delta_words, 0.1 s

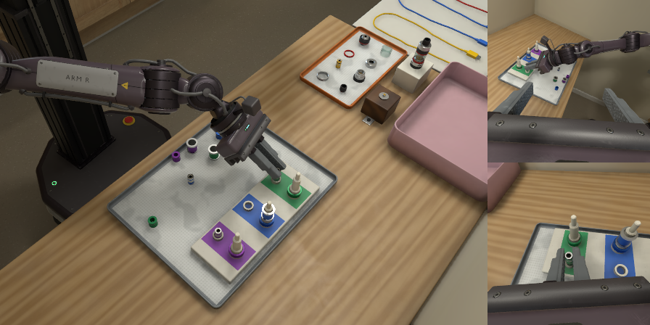R 90 730 510, 70 62 -36, -46 0 -89, 11. L 86 474 823, -47 45 -76, -88 -21 42, 110. Camera 790, 3 81 58, 100 -4 0

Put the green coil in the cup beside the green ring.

R down 4 close 3 L right 0 tipaway 0
